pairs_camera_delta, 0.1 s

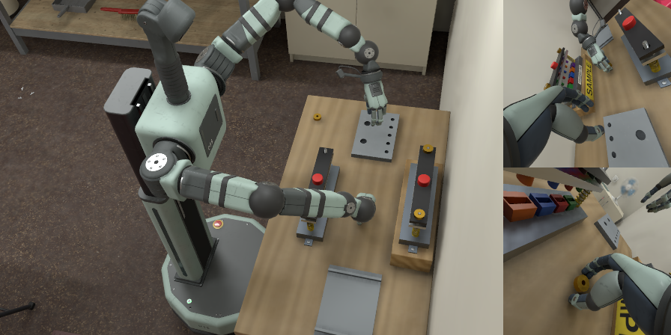R 332 143 1684, 12 61 78, 28 -78 57, 40, tips 13 13 105, 19 66 105, 5 66 105, -8 34 55. L 373 -157 1716, 13 61 78, -24 -75 62, 36, tips 12 -15 104, 21 -64 106, 6 -64 106, -8 -34 55. Base. Camera 1461, -13 -61 -78

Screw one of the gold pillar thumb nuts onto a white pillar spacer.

R: position x=+0 y=+0 z=+0 rotation rx=-0.1 ry=+0.0 rz=+0.0 grip=-10 thumb thumb_x=+0 thumb_y=+5 thumb_z=+0 index index_x=+1 index_y=-5 index_z=+0 middle middle_x=+0 middle_y=-7 middle_z=+0 ring ring_x=+0 ring_y=+0 ring_z=+0 | L: position x=+0 y=+0 z=+0 rotation rx=+0.1 ry=+0.0 rz=+0.0 thumb thumb_x=+0 thumb_y=+0 thumb_z=+0 index index_x=+0 index_y=+0 index_z=+0 middle middle_x=+0 middle_y=+0 middle_z=+0 ring ring_x=+0 ring_y=+0 ring_z=+1 | base forward=+0 left=+0 turn_left=+0.0
